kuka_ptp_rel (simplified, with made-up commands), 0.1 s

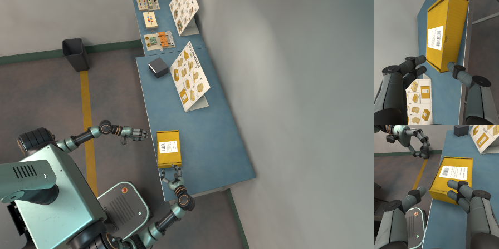R joints 2 12 102 71 -85 24, 461 -94 979, 16 86 -48, 97 -23 -9, 40, tips 0 -29 146, 12 28 147, -12 28 147. L joints -19 19 113 62 -46 -47, 465 169 939, 65 -59 -47, -42 23 -88, 40, tips 0 29 145, 12 -28 146, -12 -28 146. Torso joints 810. Base. Camera 308 -300 2167, 32 28 -91, 78 -62 8

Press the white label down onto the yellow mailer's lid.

R: PTP_REL {A1 -0.09, A2 0.11, A3 0.10, A4 0.13, A5 0.05, A6 0.00}
R: GRIP(40.3)
L: PTP_REL {A1 -0.09, A2 -0.05, A3 0.14, A4 -0.11, A5 0.00, A6 0.04}
L: GRIP(39.9)
